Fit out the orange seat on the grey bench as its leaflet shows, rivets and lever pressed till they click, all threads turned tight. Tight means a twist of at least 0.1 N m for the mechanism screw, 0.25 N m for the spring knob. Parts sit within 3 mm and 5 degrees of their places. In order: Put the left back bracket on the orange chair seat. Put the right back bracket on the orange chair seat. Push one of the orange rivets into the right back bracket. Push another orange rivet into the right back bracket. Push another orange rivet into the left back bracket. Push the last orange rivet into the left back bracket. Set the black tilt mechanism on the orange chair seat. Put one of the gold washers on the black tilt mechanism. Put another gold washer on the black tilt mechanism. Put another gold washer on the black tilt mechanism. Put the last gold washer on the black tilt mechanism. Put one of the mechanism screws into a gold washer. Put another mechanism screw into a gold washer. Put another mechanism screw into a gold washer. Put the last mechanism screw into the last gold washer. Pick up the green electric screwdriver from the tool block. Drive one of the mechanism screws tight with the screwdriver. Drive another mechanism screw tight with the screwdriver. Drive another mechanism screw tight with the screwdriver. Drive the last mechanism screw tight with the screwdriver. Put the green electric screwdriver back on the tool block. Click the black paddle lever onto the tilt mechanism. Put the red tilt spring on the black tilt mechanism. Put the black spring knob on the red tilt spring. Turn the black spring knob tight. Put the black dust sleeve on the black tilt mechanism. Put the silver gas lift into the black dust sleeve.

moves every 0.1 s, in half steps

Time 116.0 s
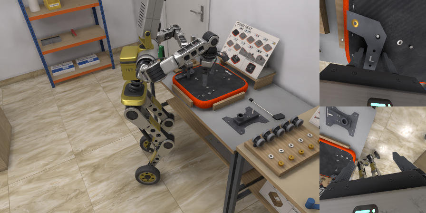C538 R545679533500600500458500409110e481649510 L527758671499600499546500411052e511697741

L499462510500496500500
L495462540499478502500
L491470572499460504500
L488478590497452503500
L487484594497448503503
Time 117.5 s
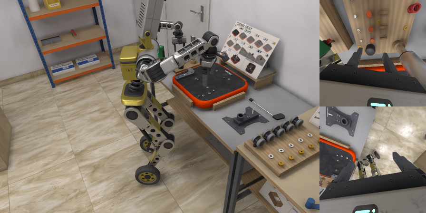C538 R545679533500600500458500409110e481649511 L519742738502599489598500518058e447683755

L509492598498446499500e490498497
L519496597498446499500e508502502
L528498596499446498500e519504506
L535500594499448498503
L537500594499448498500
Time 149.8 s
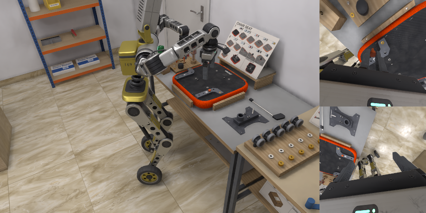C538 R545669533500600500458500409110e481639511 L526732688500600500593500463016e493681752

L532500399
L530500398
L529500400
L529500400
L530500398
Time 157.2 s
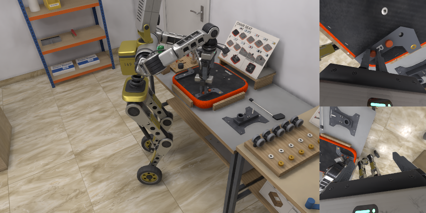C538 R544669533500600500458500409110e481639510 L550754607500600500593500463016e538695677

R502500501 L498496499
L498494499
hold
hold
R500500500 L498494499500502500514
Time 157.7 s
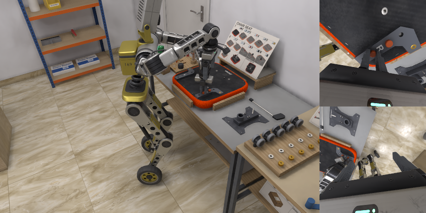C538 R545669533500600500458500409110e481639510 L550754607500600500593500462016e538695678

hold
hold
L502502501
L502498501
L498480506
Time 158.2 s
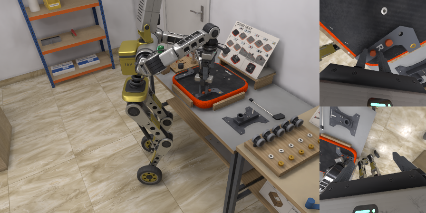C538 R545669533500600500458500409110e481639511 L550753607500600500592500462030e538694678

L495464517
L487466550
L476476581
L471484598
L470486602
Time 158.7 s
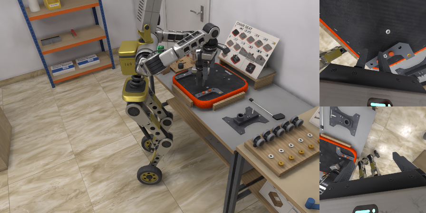C538 R545669533500600500458500409110e481639511 L546745622500600500592500462030e538691694

L470488602
L470490602e469488597
L470494604e461486599
L470498604e450488598
L472500602
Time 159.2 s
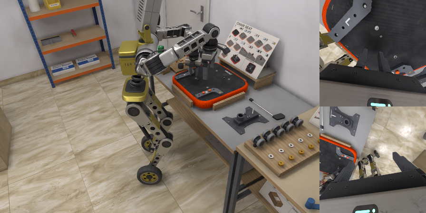C538 R545669533500600500458500409110e481639511 L538743650501600500592499462030e528689722

L472500602
L470502604
L470502602
L470500602
L470500602
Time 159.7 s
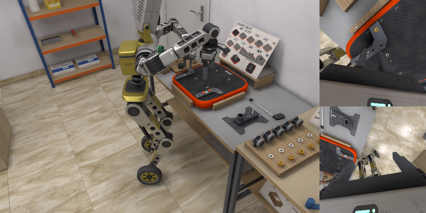C538 R545669533500600500458500409110e481639511 L530743678500600500592500462030e504685746

L470500602
L470500602
L473500600500498500500
L473502600
L470504602
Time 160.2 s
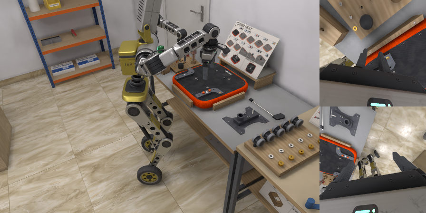C538 R545669533500600500458500409110e481639511 L522743706501600500593499462030e471677757

L470506602e399476497
L471514600
L473524598
L472534596
L472540594499500502500
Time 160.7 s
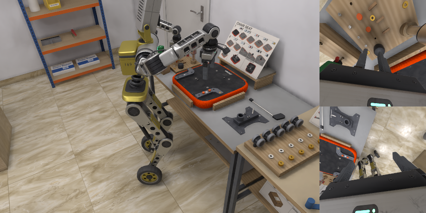C538 R545669533500600500458500409110e481639511 L514748734500600500593500462030e448671755

L475540593e473492492
L476540589e481500494
L479532571e487502496
L485522550
L492512527
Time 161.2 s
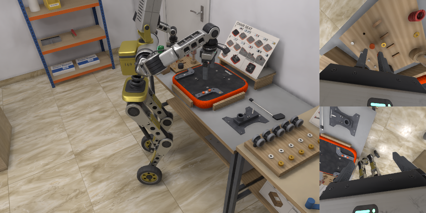C538 R545669533500600500458500409110e481640511 L508758755500600499593500462030e444670753

hold
L500500500
hold
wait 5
L502500501
hold
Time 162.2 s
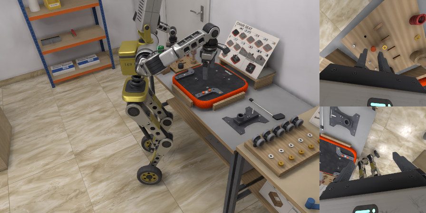C538 R545669533500600500458500409110e481639511 L507758756500600500593500462030e444670753

hold
hold
L502514499501500498497
L502530499
L502536499
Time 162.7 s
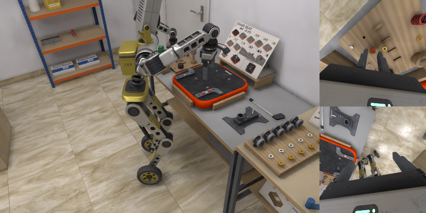C538 R545669533500600500458500409110e481639511 L508763756500600500593500462027e445670754

L500532500
L498520499
L500506500
hold
L500500500502500501497
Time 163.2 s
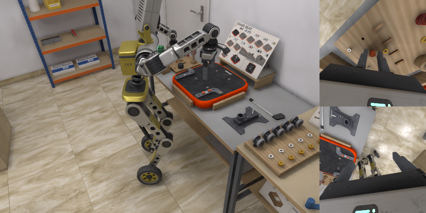C538 R545669533500600500458500409110e481639511 L508766756500600500593500462027e448671755

L500500500
hold
L500500500500500500475
hold
hold
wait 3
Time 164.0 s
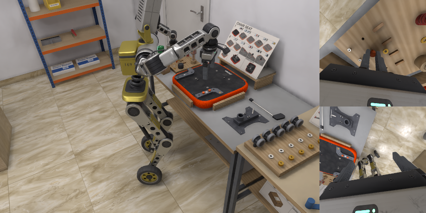C538 R545669533500600500458500409110e481639511 L508766756500600501593500463016e448671755

L500480500
L503460497
L508438486498490499500
L514424473498478499500e475498493
L519420462500470500500e485504496
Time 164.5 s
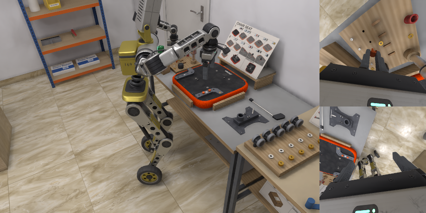C538 R545669533500600500458500409110e481639511 L510751752501600500596499473016e443669753

L526424453499464502500
L533440439499460502500
L540458428500460500500
L544476421500462500500
L546492415499462502500
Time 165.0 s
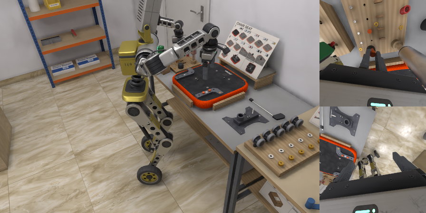C538 R545669533500600500458500409110e481639511 L520739733500600501600500509016e451671755

L546500413499464502500
L546502415500464500500
L543506417499464498500
L541510423498466499500
L534510439500472500500
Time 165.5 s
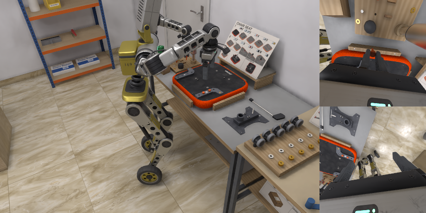C538 R545669533500600500458500409110e481639511 L532740711499600500592500540016e475678757

L525510457500480500500
L511506478
hold
L500500500
L500500500500498500500
hold
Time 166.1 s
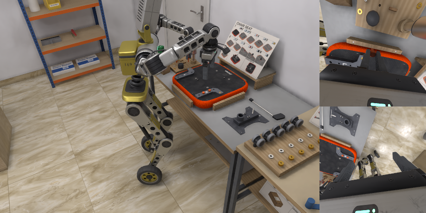C538 R545669533500600500458500409110e481639511 L535741707500600500588500547016e482680755

hold
B500500501
B497500511
B493500527
L498500501 B489500541
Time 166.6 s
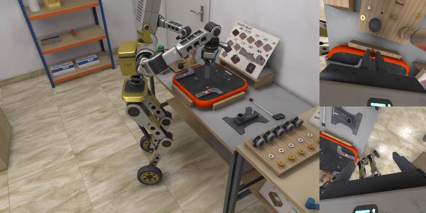C538 R548669538500600500463500407110e484639512 L528741711499600500586500552016e476680757

R499498502 B488499545
B490499536
B495500519
B504500512
B516500523
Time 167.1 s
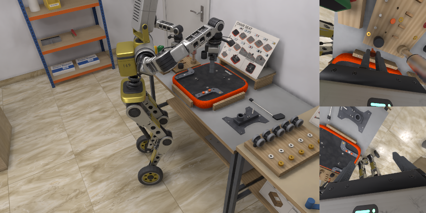C538 R554669549500600500473500404110e494639516 L517741719500600500580500560016e457680759

B525501538
B528501543
B523501535
L498498499 B512501518
R495500496 L499498498
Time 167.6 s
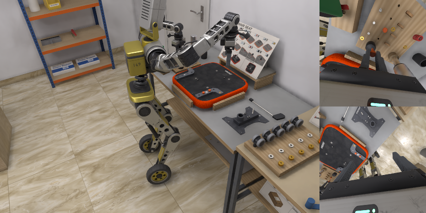C538 R574669564500600500484500401110e519639525 L517741728499600500572501569016e453680761

hold
hold
R502500501
hold
hold
hold
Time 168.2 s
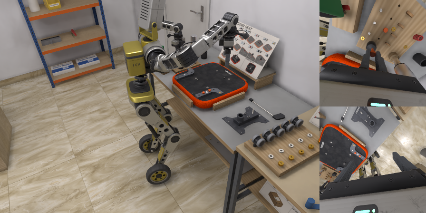C538 R573669564500600500484500401110e518640525 L517741728499600500573500569016e453680761

L505500483
L509500463
L516500440
L519502422
L521502413
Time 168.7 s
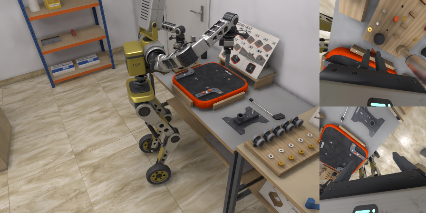C538 R573669564500600500484500401110e518639525 L520742713499600500573500569016e464684761

L522500411
L523500409
L523500409e593520469
L523502409e593516461
L522502411e592514450
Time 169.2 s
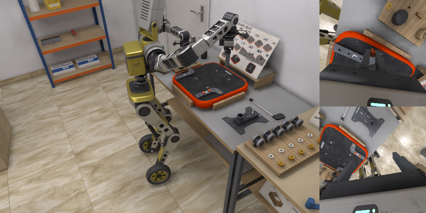C538 R573669564500600500484500401110e518639525 L527742688499600500573500569016e490690753

L521500413
L520502418499500498500
L515512442
L507520469
L503516488
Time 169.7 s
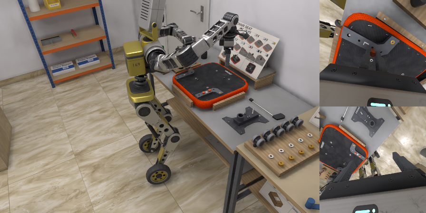C538 R573669564500600500484500401110e518640525 L531745672500600500572500569016e506694740

hold
hold
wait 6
L498500501
hold
hold
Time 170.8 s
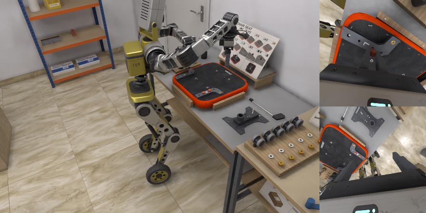C538 R573669564500600500484500401110e518640525 L530745672500600500572500569016e506694740

hold
L500510500
L498520501502500501500
L498522501
L500522500
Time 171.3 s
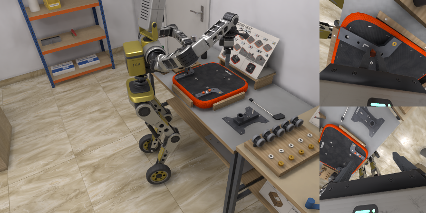C538 R573669564500600500484500401110e518640525 L530749673500600501572499569016e506696740

L500524500
L500522500
L500520500
L500520500
L500522500
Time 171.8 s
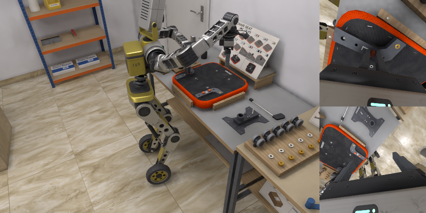C538 R573669564500600500484500401110e518640525 L530754672500600500573499569016e505699740

L498522501
L498524501
L498520501
L498508501
L498496501
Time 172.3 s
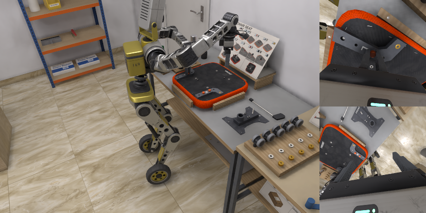C538 R573670564500600500484500401110e518640525 L530754672500600500573499569016e505699740

L498494501
hold
hold
hold
hold
L498492501499500502514
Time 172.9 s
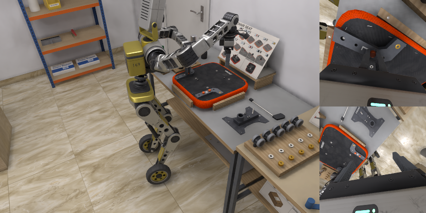C538 R573669564500600500484500401110e518640525 L530754672500600500573500569016e505699740

hold
hold
hold
L499492502
L499474504
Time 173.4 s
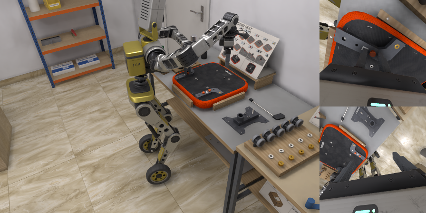C538 R573669564500600500484500401110e518640525 L530752673500600500573500569030e505698740

L495468526
L487480559
L482492582
L479498592
L479500592
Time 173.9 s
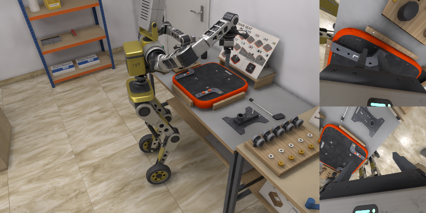C538 R573669564500600500484500401110e518640525 L527748686500600500573500569030e490693752

L479500592
L479500594
L479500594
L481500592
L481502592
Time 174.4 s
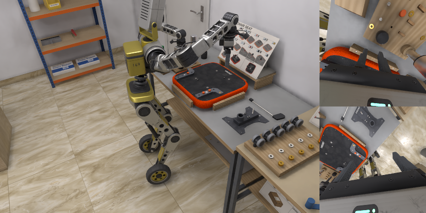C538 R573669564500600500484500401110e518640525 L521748715500600500573500569030e465686760

L479508592
L479516592
L480528588
L483538580
L487538567
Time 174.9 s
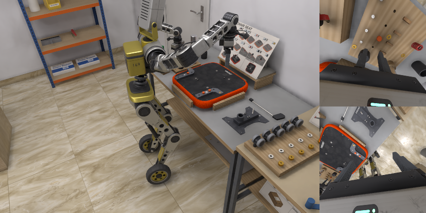C538 R573669564500600500484500401110e518640525 L515754739500600500573500569030e449681761

L489532551
L493520531
L497508512
hold
hold
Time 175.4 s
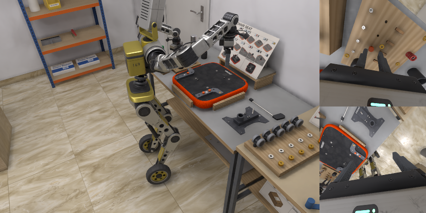C538 R573669564500600500484500401110e518640525 L514758747500600500573500569030e447680760

hold
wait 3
L499514498499500498497
L495530494499500498494
L495536494500500500500
L499534498
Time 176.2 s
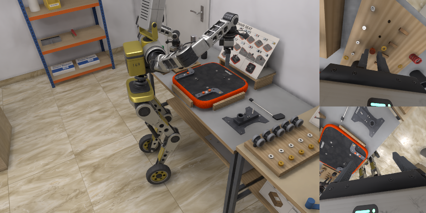C538 R573669564500600500484500401110e518640525 L513764746500600500573500569024e448681760

L500520500
hold
hold
L500500500500500500475
hold
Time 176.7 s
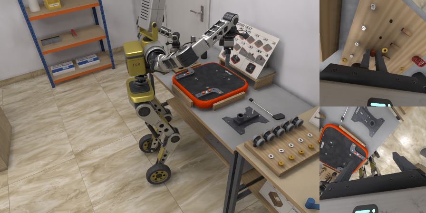C538 R573669564500600500484500401110e518640525 L513766746500600500573500569016e448682761

hold
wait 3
L500480500
L501460496
L500442477
L503432455
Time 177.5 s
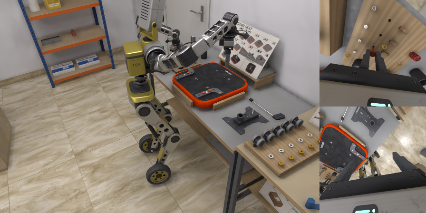C538 R573669564500600500484500401110e518640525 L513758743501600500573500569016e446680760

L505430441
L505436433
L506450423
L507464412e548510506
L506480408e562514502
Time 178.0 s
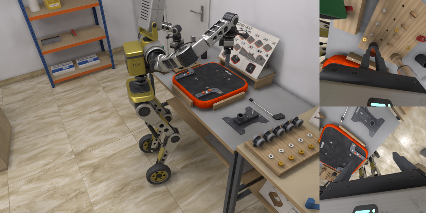C538 R573669564500600500484500401110e518639525 L515743724501600500573500569016e453681761

L507492406e576518497
L507498404
L507500404
L508500402
L508500402
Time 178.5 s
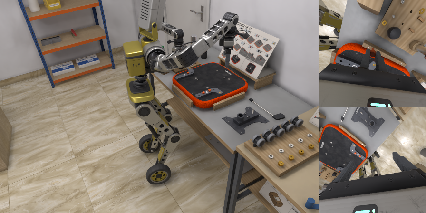C538 R573669564500600500484500401110e518640525 L517742697500600500573500569016e477687758

L507500404
L505502404
L505502406
L507502412500500500500
L506510437e557512448
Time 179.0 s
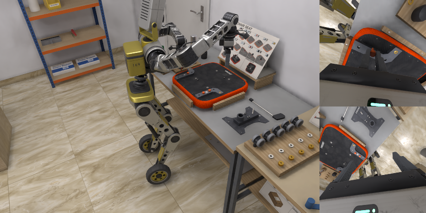C538 R573669564500600500484500401110e518640525 L518742671500600500573500569016e504695742

L502520465e527508472
L500516487
L501506498
hold
hold
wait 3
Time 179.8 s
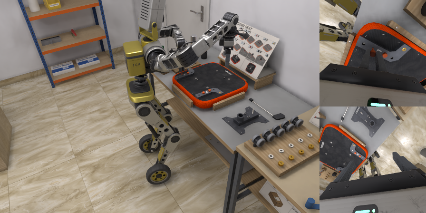C538 R573669564500600500484500401110e518640525 L519745667500600500573500569016e508696738

L502510499
L505520497
L502522499
L500520500
L500520500
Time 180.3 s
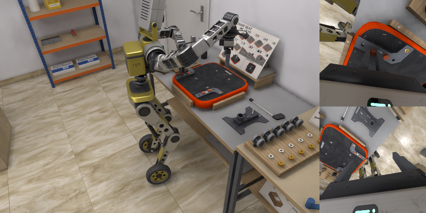C538 R573669564500600500484500401110e518640525 L519749667500600500573500569016e507698738

L500522500
L500522500
L500522500
L500522500
L500522500
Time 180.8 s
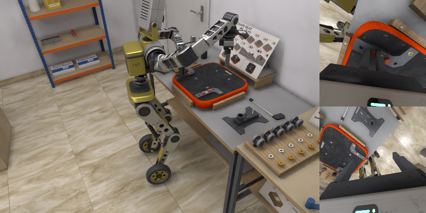C538 R573669564500600500484500401110e518639525 L519754667501600500573499569016e506700738

L500524500
L500520500
L500508500
L500496500
L500492500
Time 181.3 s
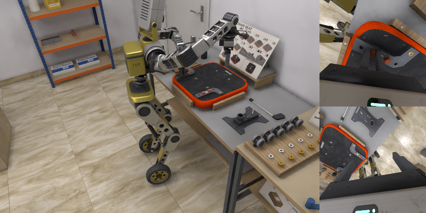C538 R573670564500600500484500401110e518640525 L520754666500600500573500569016e506701738

hold
hold
hold
hold
L500492500502500501513
hold
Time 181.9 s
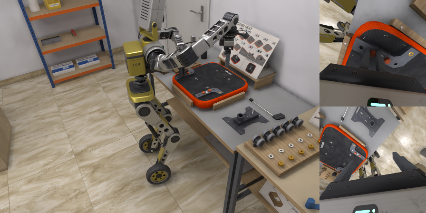C538 R573669564500600500484500401110e518639525 L520754666500600500573500569025e507701737

hold
hold
R504510499500508500500 L499492502
R511526499500520500500e510518495 L498472506
R520544497500536500496e514524494 L498466529
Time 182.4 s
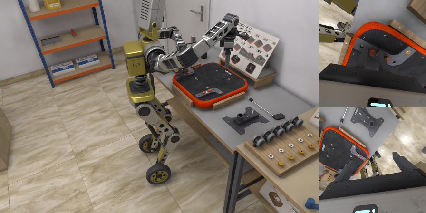C538 R574672564500600500477500403110e519641524 L519750667500600500573500569029e507699738

R528562496500552500500 L497474566
R532574497500562500497 L496484593
R534580497500564500500e520530495 L495492601
R535580496500564500500e521532498 L495498601
R537580494500566500500e523534500 L495500601
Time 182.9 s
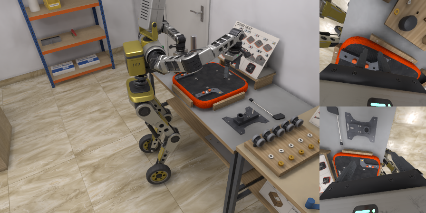C538 R583692563500600500428500430104e523648523 L518746690500600500573500569029e485691754

R537580496501566498495e524532503 L495500603
R535580496501566498500e522534502 L497500603500500500500
R535578496500566500500e523530507 L495504601
R535578496500566500500e526532510 L496510599
R534580497499564498495e528532512 L496512586
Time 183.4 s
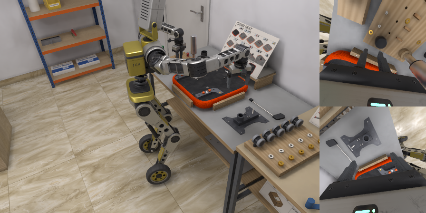C538 R592712562500600500402500480099e531657525 L517746716500600500573500569029e459683761

R535580496499564498500 L495510565
R537580496500566500500 L499506539
R537580496500566500500 L499504516
R535580496501566498495
R535578496501566498500 L500500500
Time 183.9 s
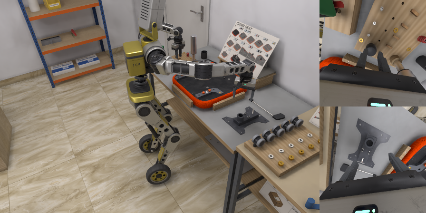C538 R602736560500600500412500547089e539665531 L517749728500600500573500568029e453681761

R535578496501564498500
R536578498501564498500
R530568496500556500496
R523550499500542500500
R515530498501526498500
